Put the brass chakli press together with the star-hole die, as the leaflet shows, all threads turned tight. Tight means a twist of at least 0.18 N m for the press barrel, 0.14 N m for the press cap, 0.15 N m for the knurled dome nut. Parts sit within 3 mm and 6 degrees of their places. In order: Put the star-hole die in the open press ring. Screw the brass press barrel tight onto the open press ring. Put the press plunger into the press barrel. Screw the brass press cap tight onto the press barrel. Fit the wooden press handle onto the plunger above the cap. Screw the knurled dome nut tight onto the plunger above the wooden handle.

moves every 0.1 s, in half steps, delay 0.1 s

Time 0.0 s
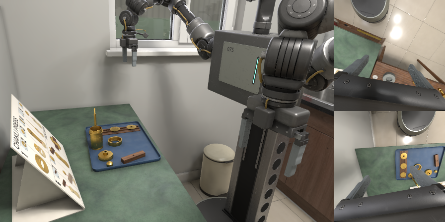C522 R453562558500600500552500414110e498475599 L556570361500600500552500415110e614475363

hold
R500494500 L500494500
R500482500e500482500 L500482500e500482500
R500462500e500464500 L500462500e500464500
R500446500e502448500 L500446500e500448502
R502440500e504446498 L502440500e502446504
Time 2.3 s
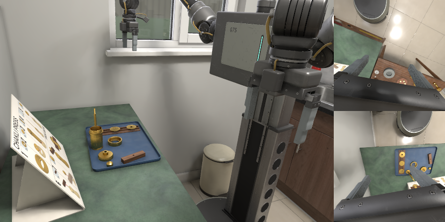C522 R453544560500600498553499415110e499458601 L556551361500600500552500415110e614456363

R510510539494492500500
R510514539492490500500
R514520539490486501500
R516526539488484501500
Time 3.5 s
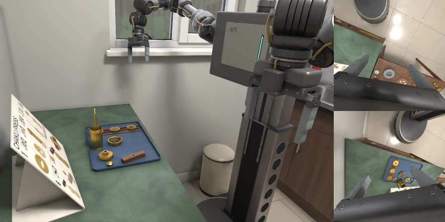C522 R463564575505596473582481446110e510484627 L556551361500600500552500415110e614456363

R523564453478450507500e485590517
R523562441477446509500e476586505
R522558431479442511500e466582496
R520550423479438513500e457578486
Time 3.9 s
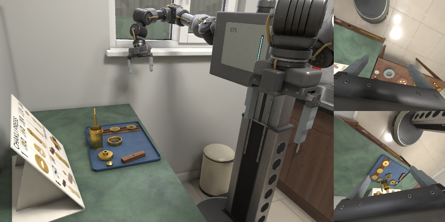C522 R467576566512592462595479478110e508500630 L556551361500600500552500415110e614456363

R519544417481434515500e447570477
R515536415481432517500e444560467
R515530413483428519500e438552462
R515522417485428521500e438538454 Le500498500
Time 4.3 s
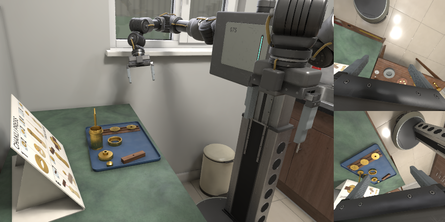C522 R471584550521588457597488523110e499513626 L556551361500600500552500415110e614456363

R513514421487426525500e437522450
R510508426489426525500e437508444
R506502434492426528500e435494440
R501498446494430528500e443484443
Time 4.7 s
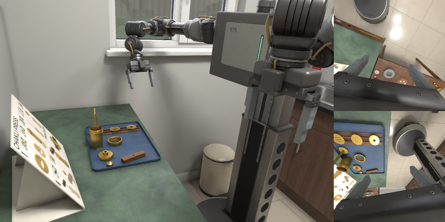C522 R473587536527588461576506565110e487519617 L556551361500600500552500415110e614456363

R498494456498432528500e447474441
R494492464500434528500e451462443
R489488473503438526500e457458445
R483486483505442526500e467448448
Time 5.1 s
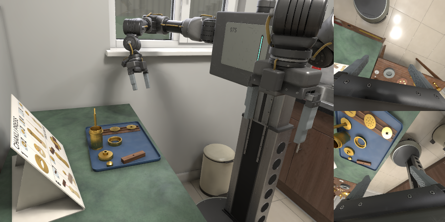C522 R472586528526592472538517591110e477514606 L556551361500600500552500415110e614456363

R480484491507444526500e473446452
R476482497509450527500e479444455
R476480501511454525500e482444459
R474480507511458523500e488446463
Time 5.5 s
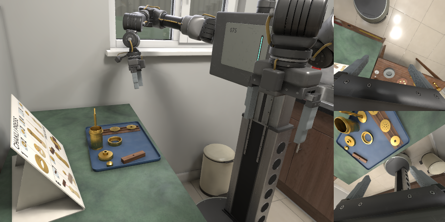C522 R469582526518597483501517599110e472505597 L555551361500600500552500415110e614456363

R471478508511462521500e492450465
R473478511511468517500e496452470
R475480513511474515500e499454476
R479482513509478515500e501462478
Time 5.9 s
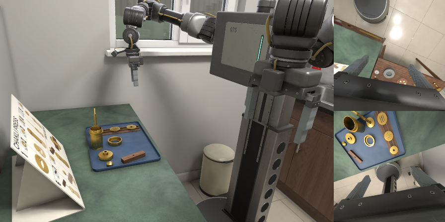C522 R463579528508599493476508597110e470495590 L556551361500600500552500415110e614456363

R481482511507480512500e503468486
R485484509508484508500e503470490
R488490507506490506500
R494494504504494504500
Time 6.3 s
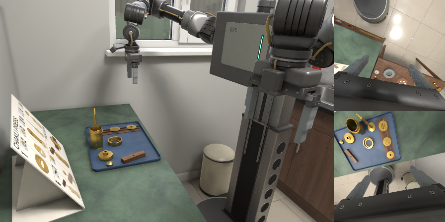C522 R460576530501600499464501593110e470488588 L556551361500600500552500415110e614456363

hold
hold
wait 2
L502500498500502502500
L504498494500504502500
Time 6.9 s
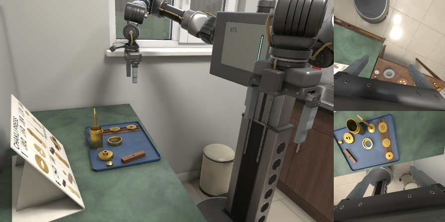C522 R460575530500600500463500593110e470487587 L556551361500600500552500415110e614456363

L507498488500508504500
L509498482500512506500
L511498479499516510500e536504494
L513498475499520514500e546504497
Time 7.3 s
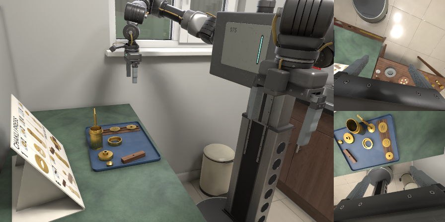C522 R460575530500600500463500593110e470487587 L557551359497600500547501412110e617457362

L516498473499524516500e552506497
L518498471497528516500e558514493
L518500467495530518500e565520492
L520504465495534522500e571524492
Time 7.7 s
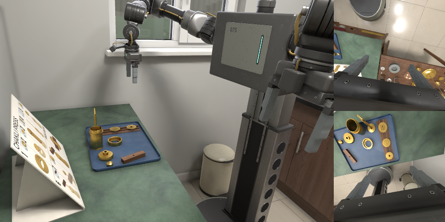C522 R460575530500600500463500593110e470487587 L560550354487599500532504405110e626458361

L520506467495538524500e577530490
L518508469491542526500e579536490
L516512471488544527500e577546490
L512518473484548529500e579554490
